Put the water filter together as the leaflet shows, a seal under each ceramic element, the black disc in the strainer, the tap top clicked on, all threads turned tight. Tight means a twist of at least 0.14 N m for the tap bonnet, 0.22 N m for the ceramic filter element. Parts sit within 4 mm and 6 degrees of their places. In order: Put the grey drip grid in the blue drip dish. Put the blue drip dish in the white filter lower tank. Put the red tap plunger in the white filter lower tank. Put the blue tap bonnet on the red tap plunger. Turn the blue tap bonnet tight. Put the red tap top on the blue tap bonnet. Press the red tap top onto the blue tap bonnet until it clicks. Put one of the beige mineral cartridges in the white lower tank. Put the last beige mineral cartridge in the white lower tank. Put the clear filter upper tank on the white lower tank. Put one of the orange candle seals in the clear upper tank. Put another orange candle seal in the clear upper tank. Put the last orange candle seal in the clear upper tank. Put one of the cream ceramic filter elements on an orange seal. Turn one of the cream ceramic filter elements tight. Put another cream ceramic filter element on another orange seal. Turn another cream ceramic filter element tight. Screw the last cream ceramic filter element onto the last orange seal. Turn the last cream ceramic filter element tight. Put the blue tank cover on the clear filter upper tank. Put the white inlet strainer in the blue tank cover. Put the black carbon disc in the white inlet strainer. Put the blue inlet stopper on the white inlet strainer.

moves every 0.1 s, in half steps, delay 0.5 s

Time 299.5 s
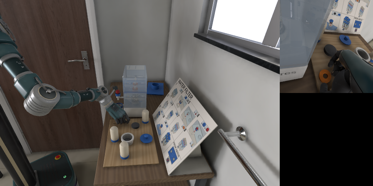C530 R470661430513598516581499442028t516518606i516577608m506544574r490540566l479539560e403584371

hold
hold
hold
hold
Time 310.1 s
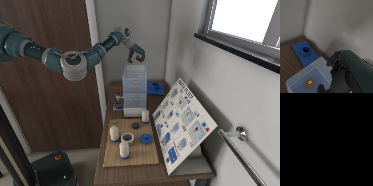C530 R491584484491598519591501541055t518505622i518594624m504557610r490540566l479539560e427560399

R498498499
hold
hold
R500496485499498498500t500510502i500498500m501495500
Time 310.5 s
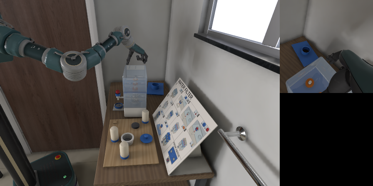C530 R491584484491598519591501541096t516489623i523603625m506604625r490540566l479539560e427560399

R505496468495494496500t500516502i500492500m501489500
R513494441491490495500t500516501i501492499m500488500
R517492420488486492500t500512500m500488500
R521490400484482489500t500511500i500493499m500488500
R524490388482480489500i500489500m500488500
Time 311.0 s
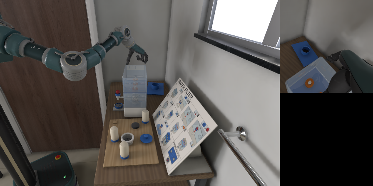C530 R491584483491598518591500541096t515489623i523601626m506605625r490540566l479539560e427560398

R525492384482480489500t500507500i500496500m500499500r500500499e487472430
R524500388482482489500t500501500i500499500m500499500r499500500
R522512404486484490500i500497500m500497500
R516526423488486492500t500501500i500496500m500496500r500500499l500500499
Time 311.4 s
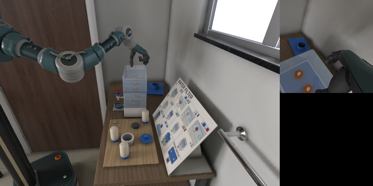C530 R496583466495599509586499550068t515508624i524591625m506589625r490540566l479539560e426558388

R510536445491490495500t499500500i500498500m500499500r501500500l501500500
R507540462493494496500t500501500i500499500m500499500
R503544476497496497500t500499500i500499500r500500501
R501546482497498497500
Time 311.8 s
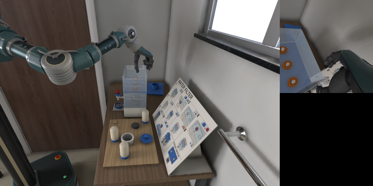C530 R502584441504600497578499563056t516512625i524583625m506583625r490540566l478539560e423553374

R500548485m500499500
R498550491498498499500
R497552497
R498552501
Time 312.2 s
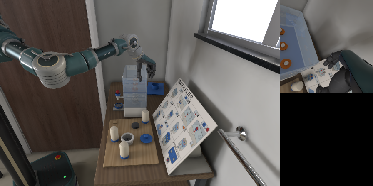C530 R504592433506600492575500566054t515513625i524582625m506582625r491540566l479539559e420554369

R496552501
R496552501
R496552499
R498552501
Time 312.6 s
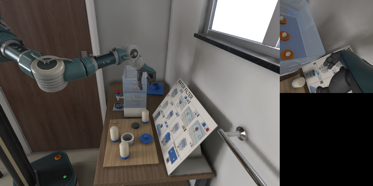C530 R505604431507599491574501567054t515512625i524581625m506581625r490540566l479539560e419557368

R496552501
R496550501
R496552501
R498550501
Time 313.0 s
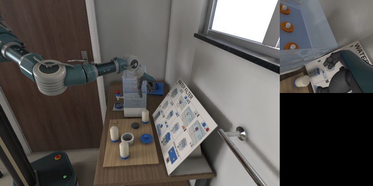C530 R505615431507599491574501567054t515512625i524581625m506581625r490540566l479539560e418561370

R498540499
R496530499
R496516499
hold
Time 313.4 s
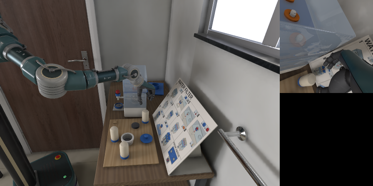C530 R505627431506599491574501567054t515512625i524581625m506581625r490540566l479539560e417566372

hold
hold
R498510501
R498522501t500502500i500497500m500497500e503506511
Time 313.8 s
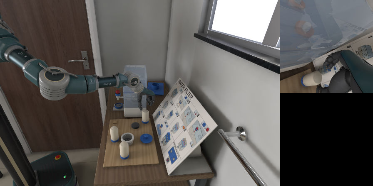C530 R505633431507599491574501567054t515512625i524581625m506581625r490540566l479539560e416568374

R498532501i500499500m500499500e502508515
R498532501t500508499i500496500m500497499r500500498l500500499
R496530501t500503500m500498500r500500499l499500500
R494522500t500504500i500497500m500497500l500500499
R496510499501500498500t500501500i500498500m500499500r500500501l500500501
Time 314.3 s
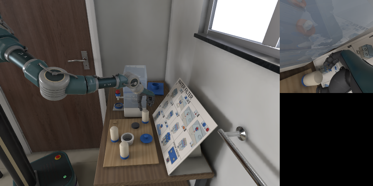C530 R505634431507599491574501567054t515512625i524581625m506581625r490540566l479539560e416569375

Rt500506500i500493500m500494500
Rt500509500i500490500m500490500
Rt500505500i500498500m500498500r500500499l500500499
Rt501510498i499498499m500498499r500500497l501500497
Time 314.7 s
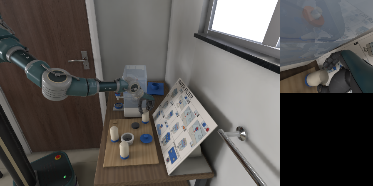C530 R505642431507599491574501567045t515518624i524577625m506577625r490540565l478539559e416571378

Rt501516496i499496498m500497498
Ri499494498m500495498r500500497l501501497
Rt501515496i499489498m500491498r500500497l501500497
Rr500500497
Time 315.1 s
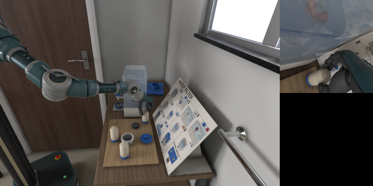C530 R505642431507599491574500567035t515521625i524571626m506571625r490540566l479539560e416572378

R496494501r500500497l500500498
R496480501i499491499r500500497l500500498
R498462501
R498436501t501516496r500501498l500501498
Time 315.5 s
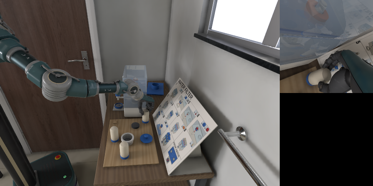C530 R505642431507599491574501567034t516524624i524573625m506573625r490540562l479539556e416572378

R496412501
R496388499
R496372501i499491498r499501499l500501499
R498364501
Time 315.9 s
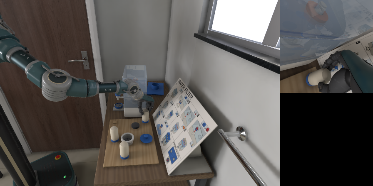C530 R505639431507599491574500567033t516523624i524571626m506572625r491540559l479539553e416570376

R498364501
R495366503r500501499l500501499
R494366507e516454501
R484370520500494500500
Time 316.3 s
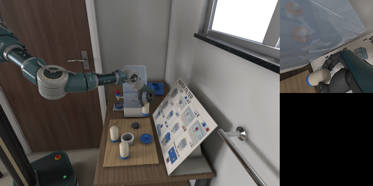C530 R505617431508599491574500567033t516523624i524571626m506572625r490541557l479540552e417562370

R472376538500488500500
R455394562499480502500
R446412578499476502500
R439442587500472500500
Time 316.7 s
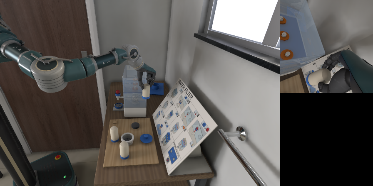C530 R505592431507599492574500567033t516523624i524571626m506572625r490542556l478542551e420553368

R442470583500474500500
R462518553500482500500
R484556520
R496570499
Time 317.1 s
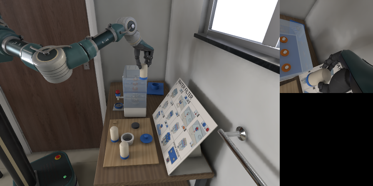C530 R498568441508599492567501574033t516523624i524571626m506572625r490542556l478542551e424547373

R497562495
R496556501
R495554503
R495554503
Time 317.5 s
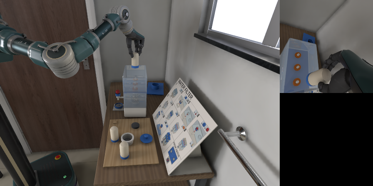C530 R489567455509599493555501584033t516523624i524571626m506572625r490542556l478542551e425550378

R498554499
R498544499
R496532499
R496516501
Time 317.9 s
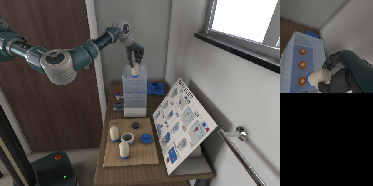C530 R489580454509599494555501584033t516523624i524571626m506572625r490542556l478542551e423554375

R496504501
hold
hold
hold
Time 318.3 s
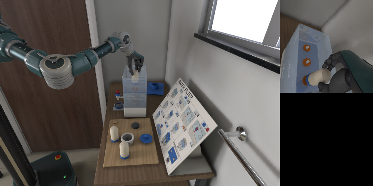C530 R489591454509599493555501584033t516523624i524571626m506572625r490542556l478542551e422558374

R499498498504500499500
R497500495508500500500
R497504497
R496506499e501498498
R498510501e500498500
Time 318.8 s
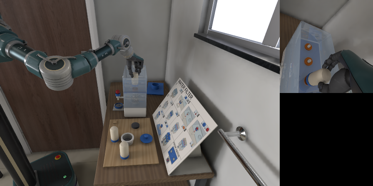C530 R489592455509599493555501584033t516523624i524571626m506572625r490542556l478542551e421558374

R498510501
R496510501
R496508501
hold
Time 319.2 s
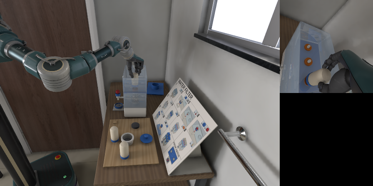C530 R489594454509600497554498584033t516523624i524571626m506572625r490542556l478542551e421558373

hold
R498498501496518501500t500515497i499492498r500501500
R497496503492540500500t500514497m500494498
R499498504494568500500t501513497i499493498
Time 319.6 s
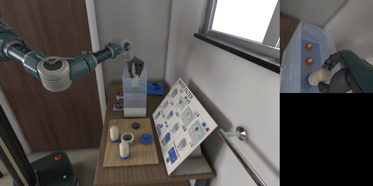C530 R489596454509600497555498584033t515523624i524571626m506572625r490542556l478542551e420559373

R499498504498590499500
R499496502500604500500i499494499
R499496502498612499500m499495499
R502496501498616499500t502513498
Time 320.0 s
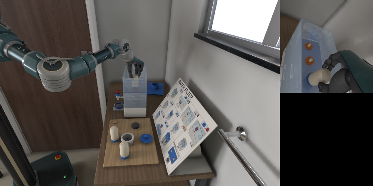C530 R489596454508600495562499579033t515523624i524571625m507571625r490542556l478542551e421559374

R500496500498614499500i499494499
R498496499498596499500e512502593
R498498499498570499500t501511498i499496499m500497499
R496498499498522499500t501504499i500498499m500498499
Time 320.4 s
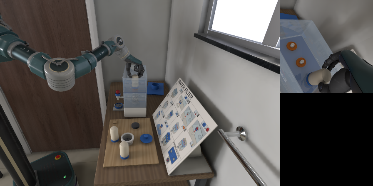C530 R490596454501599489599500514034t515522624i524571625m506571625r490543556l478542551e423563385

R496496499498472499500t500499500i500501500m500501500
R496498499500428500500t500498500i500501500m500501500
R494498498499400502500t499498500i500502500m500502500
R494500498499386502500t499498500i500503500m500503500e486480396
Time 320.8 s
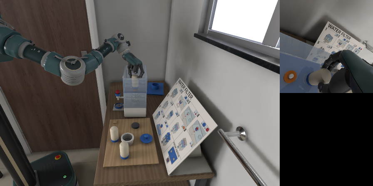C530 R490596454495599491585499448034t515522625i524570625m506571625r490543556l478542551e425565403

R494498500500382500500t500498500
R493498502502388501500t500498500i500502500r500500501l500500501
R493498502502394501500t500503499i500499500m501499500r500497510l501497508
R496498501502414501500t500506500i500495500m501496500l501497509
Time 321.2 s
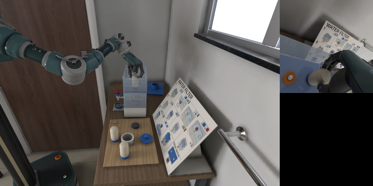C530 R490596454498599489597499477037t515520625i524572625m506572625r490543556l478542551e424565392

R496496499504438499500
R496496501502478499500t500501500i499500500m500501500
R496498501502518501500t500504499i499499500m500499500r500501499l500501500
R497498503500558500500t500509498i499496499m500496499r500500497l500500498
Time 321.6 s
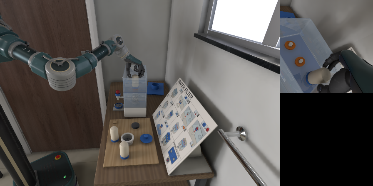C530 R489596454506599490577502563041t515518624i524575625m506575625r490542559l478541553e421560376

R499498502500586500500t501511498i500494499m500494499l501500497
R499498502500602500500m499495498r500500497l501500497
R501498502501612498500t502512498i499493499m499493498r500500497
R502498501499616498500r500500497l500500498e519518593
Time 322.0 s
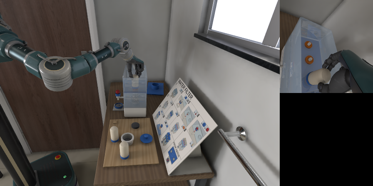C530 R489596454509599492561501579037t515521625i524573625m507573625r490540566l479539559e421559374

R502498501498618499500r500500497l500500498
R500496500498602499500t502513497l500500498
R498496499498578499500t502512498i500495499m500496499r500500498
R496496499498532499500t501505499i500498499m500498499r500500499
